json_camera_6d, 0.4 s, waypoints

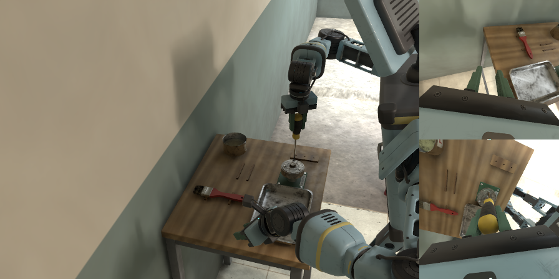R 306 -47 1469, 6 82 58, 97 -18 15, 29. L 92 252 1154, -46 32 83, 69 -46 56, 31. Base. Camera 1053, -7 -82 -57
{"right": {"position": [0.306, -0.047, 1.469], "rotation": [-0.223, -0.551, 0.804, 0.973, -0.175, 0.149], "gripper": 0.029}, "left": {"position": [0.092, 0.252, 1.154], "rotation": [-0.559, -0.829, 0.010, 0.691, -0.458, 0.559], "gripper": 0.031}, "base": [0.000, 0.000, 0.000]}

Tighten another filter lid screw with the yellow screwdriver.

{"right": {"position": [0.308, -0.052, 1.466], "rotation": [-0.688, -0.382, 0.617, 0.723, -0.431, 0.540], "gripper": 0.001}, "left": {"position": [0.092, 0.252, 1.153], "rotation": [-0.558, -0.830, 0.010, 0.691, -0.458, 0.559], "gripper": 0.031}, "base": [0.000, 0.000, 0.000]}
